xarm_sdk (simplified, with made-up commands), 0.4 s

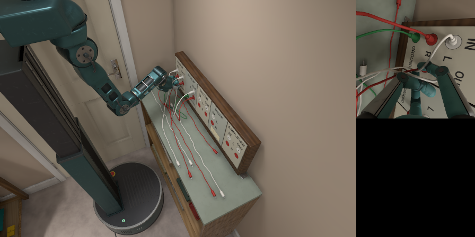R 520 209 979, 76 26 -60, 65 -27 71, 18, tips 0 30 107, 12 7 153, -8 5 152. Base. Camera 151 -727 1864, 23 59 -77, 92 -39 -2
arm.set_servo_cartesian([520.1, 208.5, 979.2, 130.1, -21.9, 91.7])
arm.set_gripper_position(106)
arm.move_thumb(0.0, 29.8, 106.7)
arm.move_index(11.7, 6.8, 153.0)
arm.move_middle(-7.9, 4.6, 151.7)
base.move(0.0, 0.0, 0.0)

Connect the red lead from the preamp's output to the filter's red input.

arm.set_servo_cartesian([521.6, 208.8, 979.3, 129.9, -22.0, 91.6])
arm.set_gripper_position(176)
arm.move_thumb(0.0, 29.8, 105.8)
arm.move_index(17.2, 10.0, 153.6)
arm.move_middle(-16.8, 10.0, 152.8)
